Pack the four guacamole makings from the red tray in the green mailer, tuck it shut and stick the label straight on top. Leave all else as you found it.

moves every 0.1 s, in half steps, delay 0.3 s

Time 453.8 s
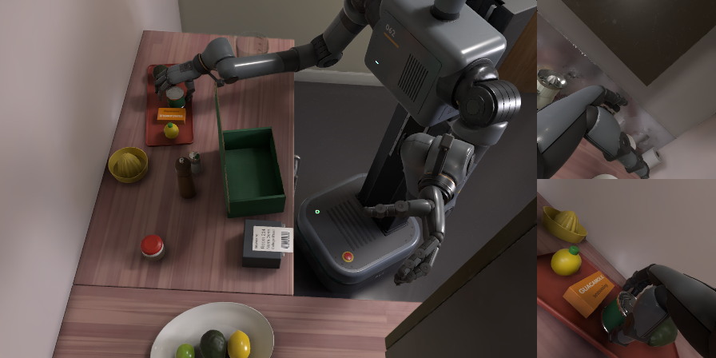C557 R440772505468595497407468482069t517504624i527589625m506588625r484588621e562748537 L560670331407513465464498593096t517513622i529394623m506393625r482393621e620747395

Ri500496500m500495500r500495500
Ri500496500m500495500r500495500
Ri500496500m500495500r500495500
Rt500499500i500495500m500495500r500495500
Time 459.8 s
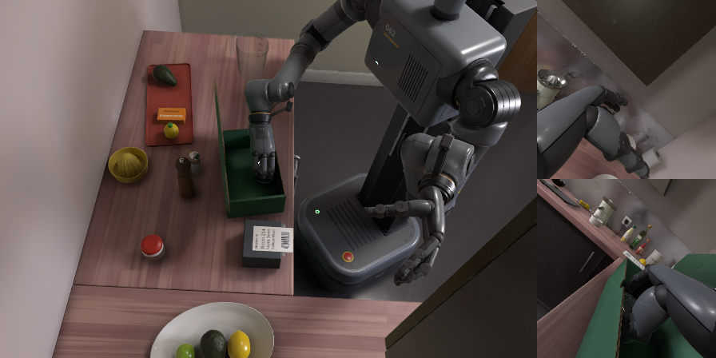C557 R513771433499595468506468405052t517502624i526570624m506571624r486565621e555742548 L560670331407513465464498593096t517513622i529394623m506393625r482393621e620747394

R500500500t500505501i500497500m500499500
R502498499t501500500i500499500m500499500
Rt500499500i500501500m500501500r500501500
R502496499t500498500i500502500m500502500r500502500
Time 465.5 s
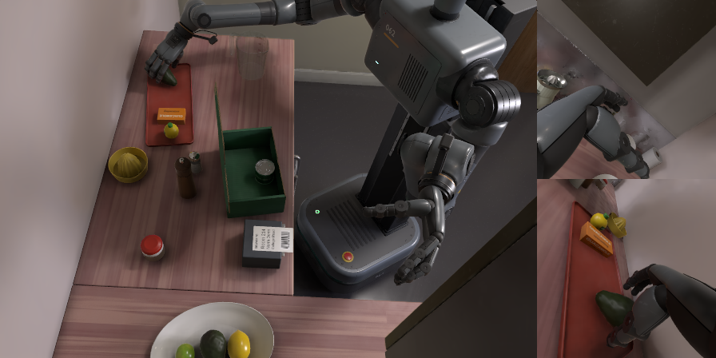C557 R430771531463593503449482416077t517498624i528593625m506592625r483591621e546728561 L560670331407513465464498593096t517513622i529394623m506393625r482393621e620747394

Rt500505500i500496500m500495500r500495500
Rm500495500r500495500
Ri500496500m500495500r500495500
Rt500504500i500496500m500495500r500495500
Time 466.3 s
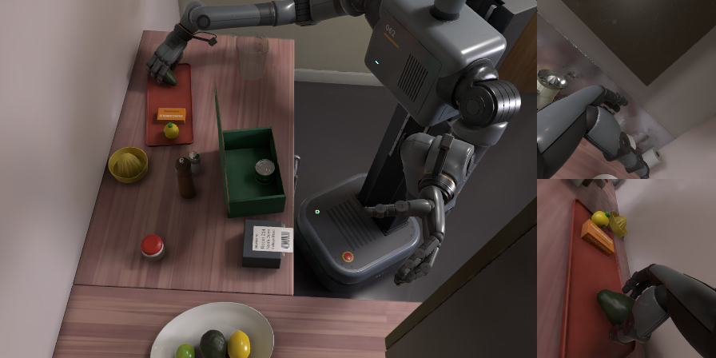C557 R430772531463593503449482416059t517506624i527583625m506580625r485578621e546728561 L560670331407513465464498593096t517513622i529394623m506393625r482393621e620747394

Ri500495500r500495500
Ri499494500r500495500
Ri499494500r500495500
Ri499494500r500495500
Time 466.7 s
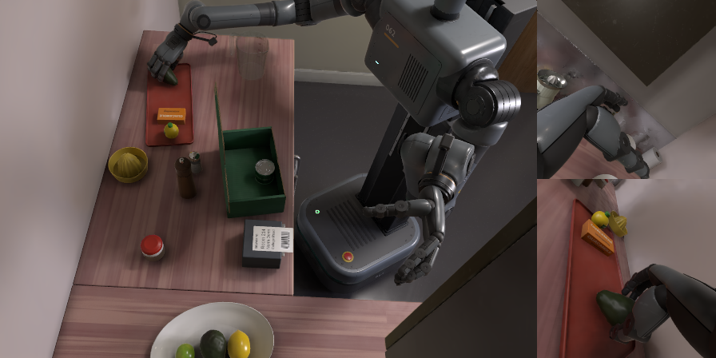C557 R430772531463593503449482416054t517507624i526578625m506578625r485572621e546728561 L560670331407513465464498593096t517513622i529394623m506393625r482393621e620747394

Rt500502500i500498500m500499500r500501500
Rt501507500i500498499m500498499r500503500
Rt501512500i500496499m500497499
Rt501513499i500494498m500497499r500500499
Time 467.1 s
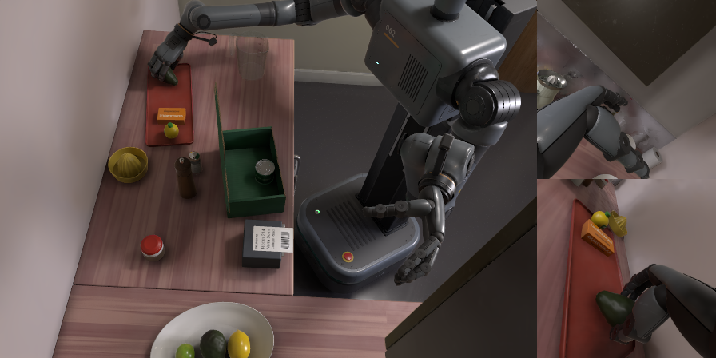C557 R430772531463593503449482416052t516506624i526571625m506578625r486566621e546728561 L560670331407513465464498593096t517513622i529394623m506393625r482393621e620747394

Rt500511500r500498500
R501500502t500512499i499491498m500494499r500499500
hold
Rt501512499r500499500
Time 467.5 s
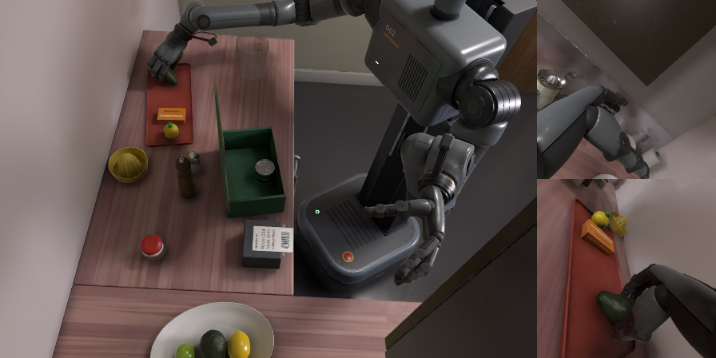C557 R430772531463593503449482416049t517509624i526571625m506577624r485569621e546728561 L560670331407513465464498593096t517513622i529394623m506393625r482393621e620747394

hold
hold
R503466497500498500500
R512438492
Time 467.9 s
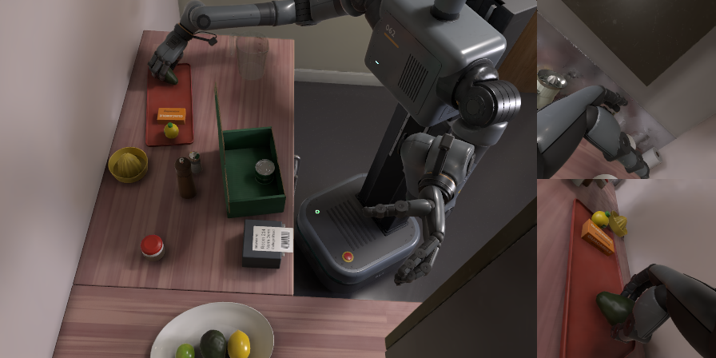C557 R430772531463593503449482416047t516509623i526570624m506575624r486568621e546728561 L560670331407513465464498593096t517513622i529394623m506393625r482393621e620747394

R535448479503506501500t501510499i499494499m500495499r500499500
R561478468503514503500t500507499i500495500m500495500e560524515
R571494462503516503500t499500501i500504502m500500501r500498500e567534504
R546498475503510501500t499502501i500500501m500497501r500495500
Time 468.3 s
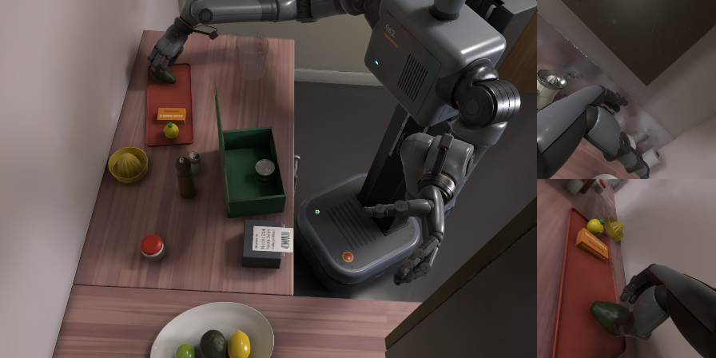C557 R432764530462593503449482416031t517520623i525563623m506571624r486567621e547727563 L560670331407513465464498593096t517513622i529394623m506393625r482393621e620747394

R514502491t500502501i500498501m500497501
Rt500505500m500496500r500495500
Rt500505500i500496500m500495500r500495500
Rt500505500i500495500m500495500r500495500
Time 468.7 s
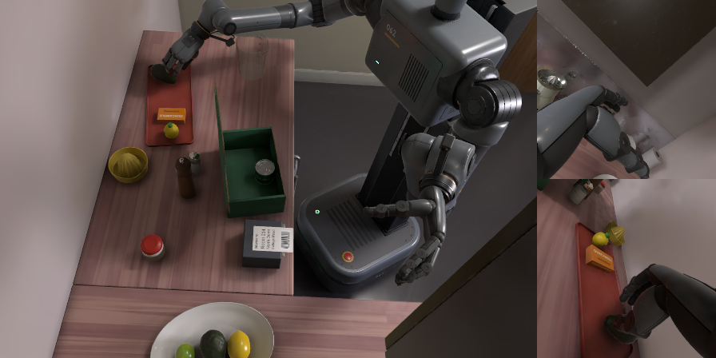C557 R443762524461592509442483420025t517523623i525562624m506567624r486563621e559732565 L561670331407513465464498593096t517513622i529394623m506393625r482393621e620747395

Rt500504500i500495500m500495500r500495500
Rt500504500i500495500m500495500r500495500
Rt500504500i500495500m500495500r500495500
Rt500504500m500495500
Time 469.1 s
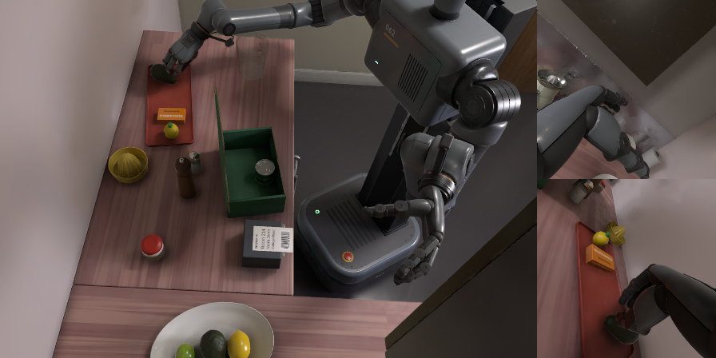C557 R443762524461592508442483420013t517529623i524557625m506561625r487557621e559732565 L560670331407513465464498593096t517513622i529394623m506393625r482393621e620747395

Rt500505500m500495500
R495498504500498500500t500498500i501511500m500506500r499507499
R479492512502490499500t500491500i501511499m500512499r499513500
R465488521502484499500t500485500i502520500m500516500r498517501
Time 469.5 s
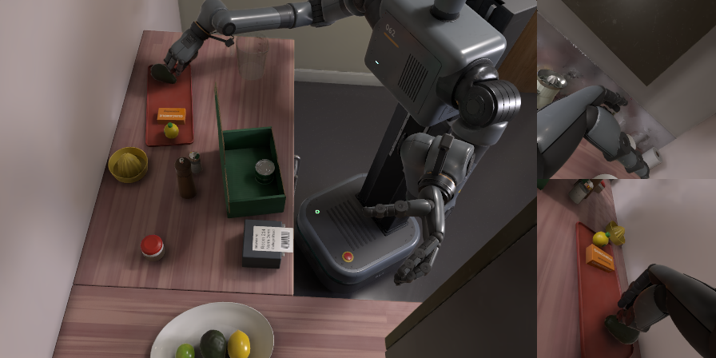C557 R443762524462592508442483420003t517534623i524552625m506555625r487552621e559732565 L560670331407513465464498593096t517513622i529394623m506393625r482393621e620747395

R460490525501482497500t500483500i502518500m500516500r498517501
R458496526501482497500t500482500i502521500m500515500r498518500
R458500526501482497500t500482500i502519500m500517500r498520500
R467504520502486499500t500482500i502518500m500519500r499516500
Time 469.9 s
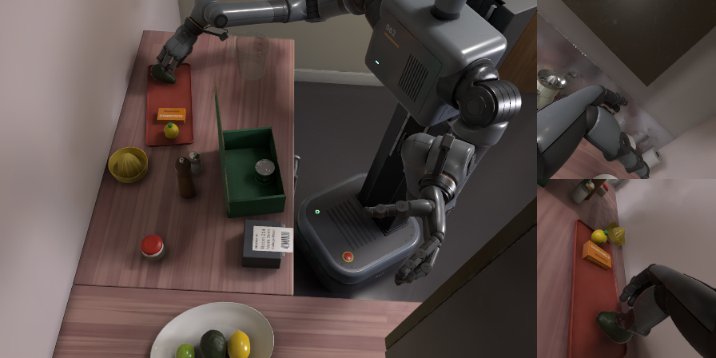C557 R438761527462592506449484416028t517524624i525568625m506568624r486567621e554729566 L560670331407513465464498593096t517513622i529394623m506393625r482393621e620747395

R483502510t500486501i502516500m500520500r498519499
Rt500489500r499513499
R502498499500500500500t500494499i500505500
hold
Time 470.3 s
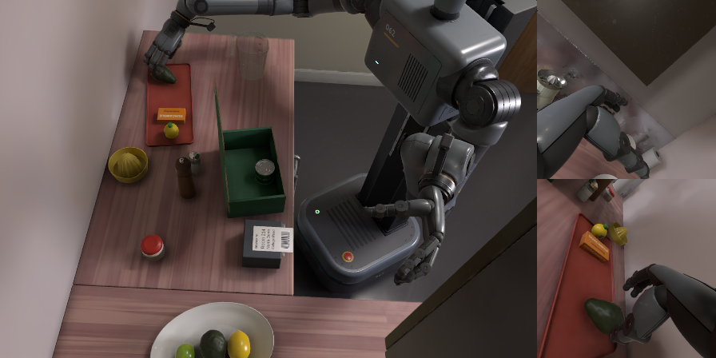C557 R430761532462593503459486410074t517501624i528593625m506591625r484590622e544723564 L560670331407513465464498593096t517513622i529394623m506393625r482393621e620747395

R498506501t500503500i500495500m500495500r501495500
R496524501502498499500t500505500i500495500
R494538500502496499500t500505500i500496500m500495500r501494500
R494542500t500504500i500496500m500495500r501494500
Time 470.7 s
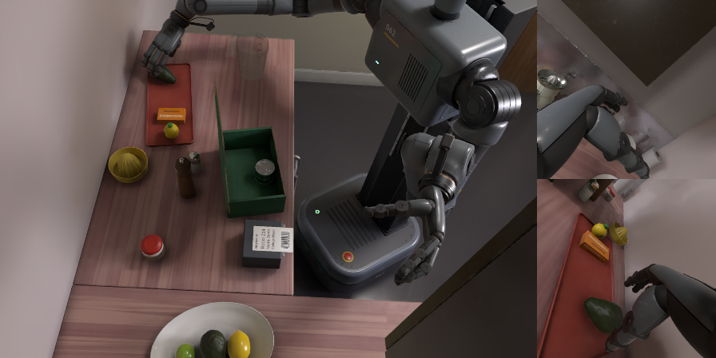C557 R430761532462593503459486410091t517493623i528600625m506601624r483601621e543723564 L561670331407513465464498593096t517513622i529394623m506393625r482393621e620747395

R494538500t500504500m500495500r501494500
R494536502t500504500i500496500m500495500r501494500
R494530502t500504500i500496500m500495500r500495500
R496516499t500504500i500496500m500495500r500495500
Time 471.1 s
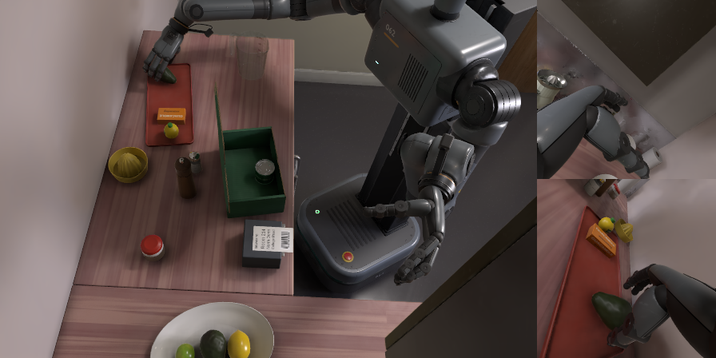C557 R428769532463593503461487409077t517499624i528593625m506593624r483592621e542724562 L560670331407513465464498593096t517513622i529394623m506393625r482393621e620747395

R500504500t500504500i500496500m500495500r500495500
Rt500504500i500496500m500495500r500495500
Rt500504500i500496500m500495500r500495500
Rt500504500i500496500m500495500r500495500
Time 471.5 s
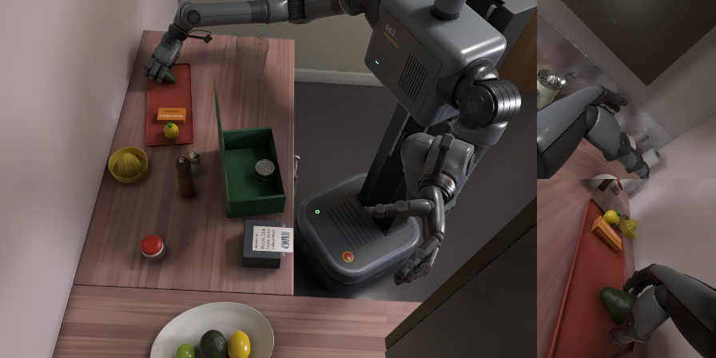C557 R427774532463593503461487409067t517504624i527589625m506587624r484585621e540725559 L560670331407513465464498593096t517513622i529394623m506393625r482393621e620747395

Rt500504500i500496500m500495500r500495500
Rt500504500i500496500m500495500r500495500
R500500500t500499500i500496500m500501500r500495500
Ri500495500m500501500r500495500
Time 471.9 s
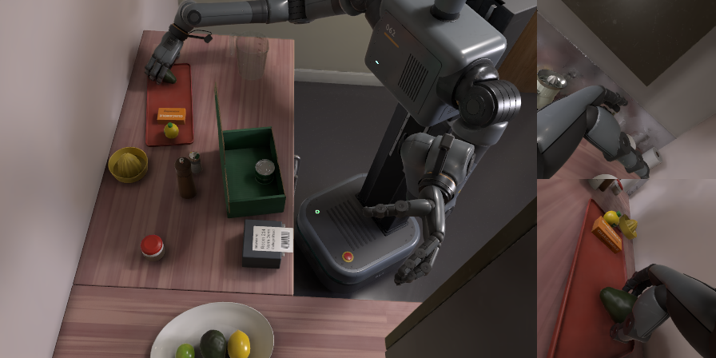C557 R427774532463593503461487409057t517509624i527584625m506581625r485579621e541725559 L560670331407513465464498593096t517513622i529394623m506393625r482393621e620747395

Ri500495500r500495500
Ri499495500r500499500
Ri499494500r500501500
Rt500502500i500499500r500499500
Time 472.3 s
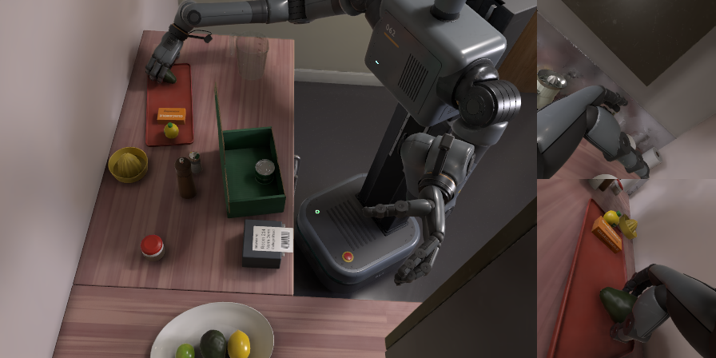C557 R427774532463593503461487409054t517508624i526578625m506581625r485573621e541725559 L560670331407513465464498593096t517513622i529394623m506393625r482393621e620747395

Rt500507500i500498500m500498500r500499500
Rt500511500i500496499m500497500
Rt500512499i500494498m500497499r500498500
hold
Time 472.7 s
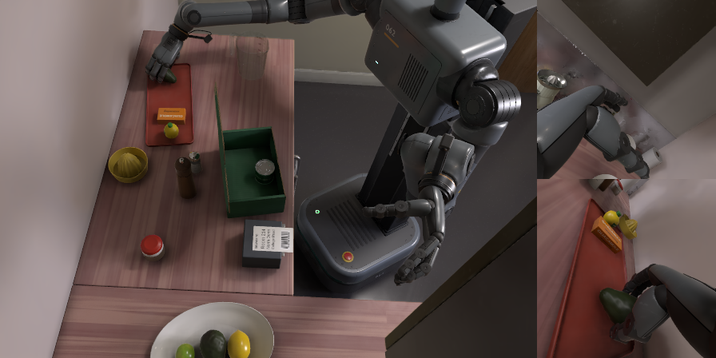C557 R427774532463593503461487409053t517508624i526575625m506581625r485573621e541725559 L560670331407513465464498593096t517513622i529394623m506393625r482393621e620747395

R500498500t501512499i499493499m500496499
R500488500r500497499
R500472500
R505458496m500497500
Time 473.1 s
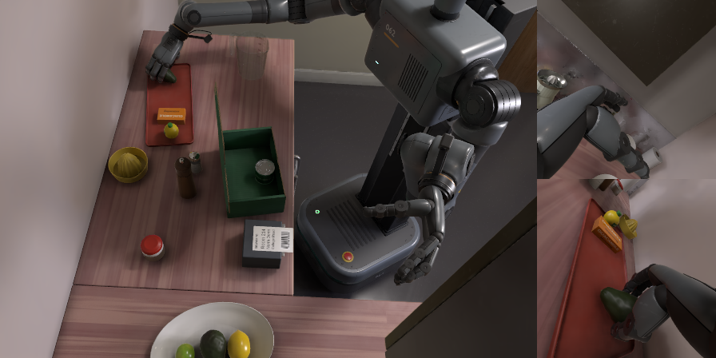C557 R427774532463593503460487409049t517511624i526575624m506579624r485573621e541725559 L560670331407513465464498593096t517513622i529394623m506393625r482393621e620747395

R522454490502504499500
R541464483503508501500
R559484475505514502500
R571498468505516502500
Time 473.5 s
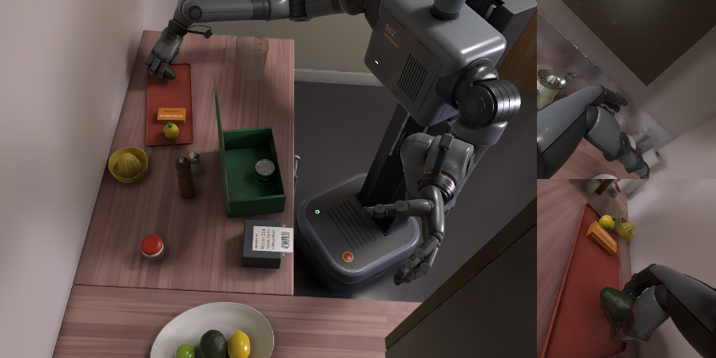C557 R428768532463593503460487409049t517511624i526574625m506578624r485572621e541724561 L560670331407513465464498593096t517513622i529394623m506393625r482393621e620747395

R574502463505518502500
R571502462505518502500
R567502461505518502500
R565502462506520500500e554538479
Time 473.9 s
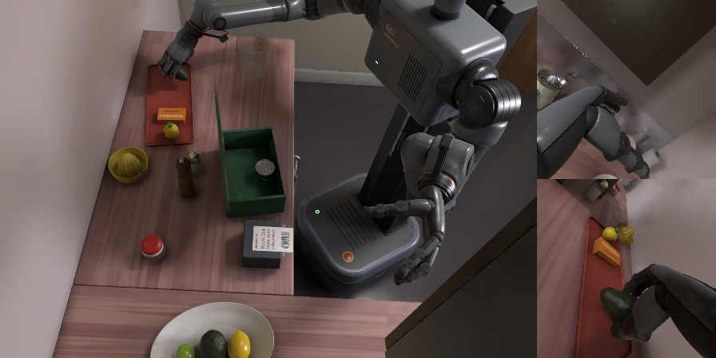C557 R442765527462592511451490414049t517511624i526574625m506578625r485572621e553727567 L560670331407513465464498593096t517513622i529394623m506393625r482393621e620747395

R564500460506522500500
R564496458506522500500
R564492454506524500500
R565488451506526500500
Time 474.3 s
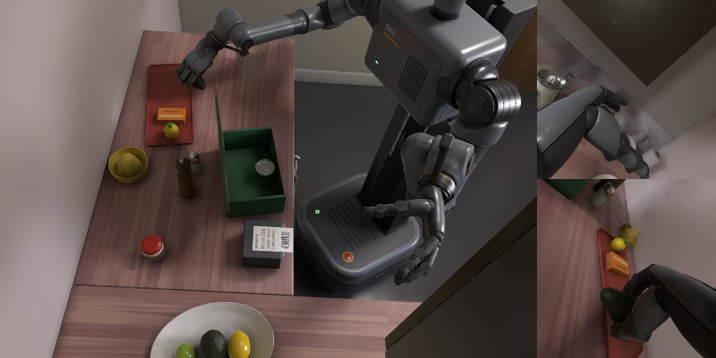C557 R456765519463591520438492422049t517511624i526574625m506578625r485572621e566734566 L560670331407513465464498593096t517513622i529394623m506393625r482393621e620747395

R567482449506528500500
R568476446506530500500
R570468441504532499500
R570462435502532499500
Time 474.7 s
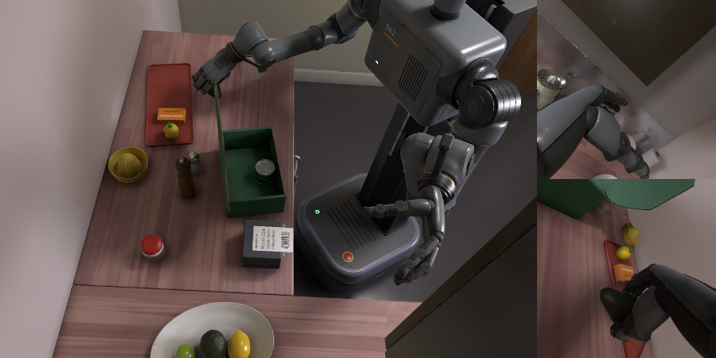C557 R471763509467590530424495435049t517511624i526574625m506578625r485572621e576742558 L560670331407513465464498593096t517513622i529394623m506393625r482393621e620747395

R568454429500530500500
R562452425500524500500
R554454419498518501500
R545458412494508502500
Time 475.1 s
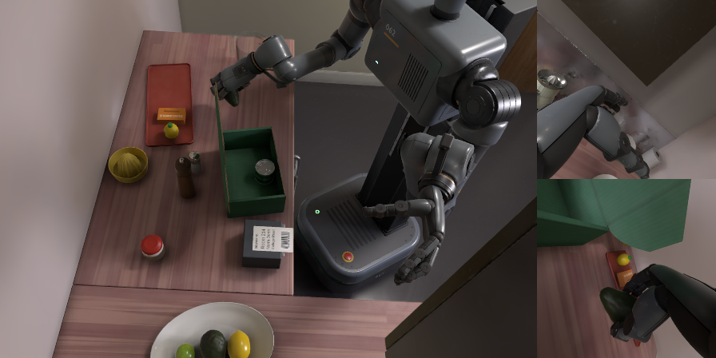C557 R487756496476589538411495455049t517511624i526574625m506578625r485572621e579748547 L560670331407513465464498593096t517513622i529394623m506393625r482393621e620747395

R533468403492498501500
R522482401492488501500e462502452
R509496401492480501500e453496474
R500508404490474501500e463496479
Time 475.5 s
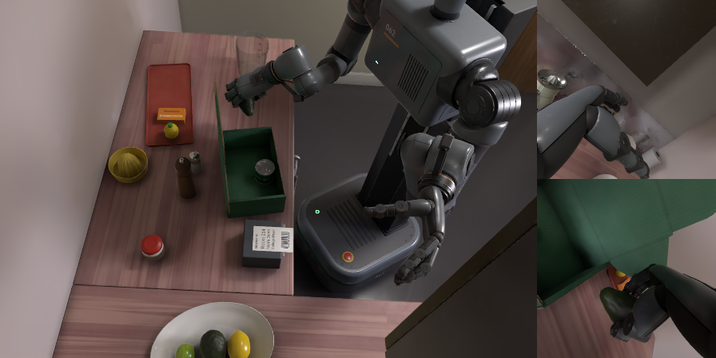C557 R498746478478590537407492465049t517511624i526574625m506578625r485572621e575752532 L560670331407513465464498593096t517513622i529394623m506393625r482393621e620747395

R494516411489472500500e476498481
R493516428491476499500
R495510462496486499500
R499504490
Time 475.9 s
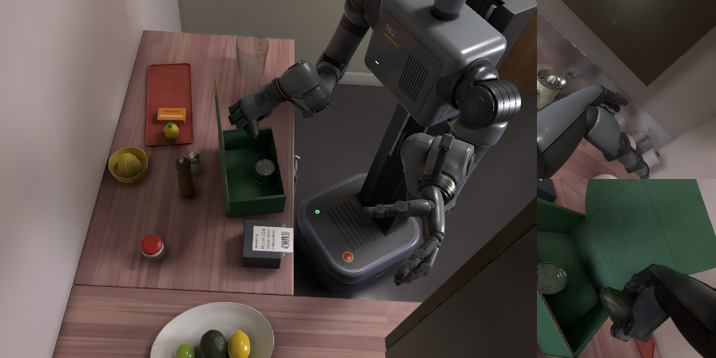C557 R500746457472592527413488452049t517511624i526574625m506578625r485572621e567752524 L560670331407513465464498593096t517513622i529394623m506393625r482393621e620747395

hold
hold
hold
R494528500500492500500
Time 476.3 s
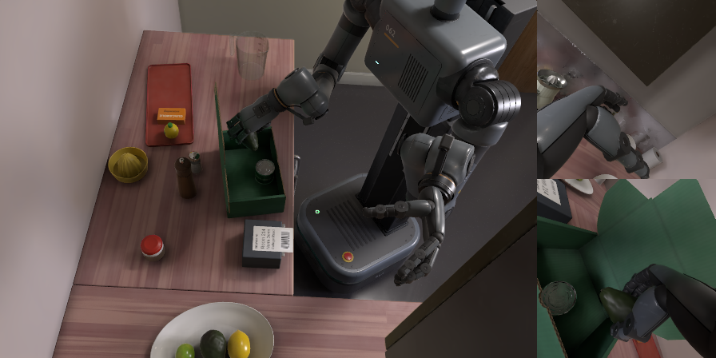C557 R499748449471593523417487445049t517511624i526574625m506578625r485572621e565752522 L560670331407513465464498593096t517513622i529394623m506393625r482393621e620747395

R491556499501486502500
R494570500
R498572501
R500568500
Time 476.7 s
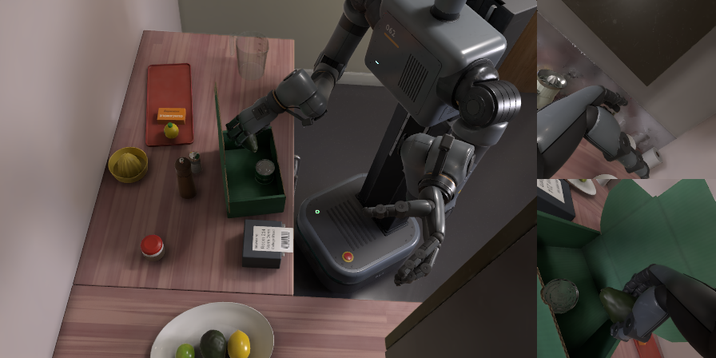C557 R498752449470593522420487442049t517511624i526574625m506578625r485572621e566752524 L560670331407513465464498593096t517513622i529394623m506393625r482393621e620747395

R502560499
R503546501
R503532501
R500516500
